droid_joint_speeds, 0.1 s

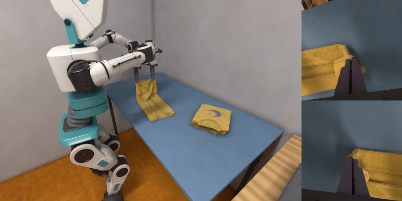R joints 98 -10 -94 53 -85 81 69, 540 118 167, 14 10 -98, -10 -99 -12, 2. L joints 111 31 -105 113 -79 85 -107, 403 128 165, 5 11 -99, 10 99 12, 2. Torso joints 330. Base. Camera 63 -812 555, 37 78 -50, 89 -45 -4

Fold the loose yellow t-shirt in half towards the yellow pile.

[0.06, 0.01, 0.06, 0.05, 0.03, 0.02, -0.05, 1.00, 0.10, -0.03, 0.06, -0.01, 0.11, 0.11, 0.10, 0.99, 0.000, 0.000, 0.000, 0.00]
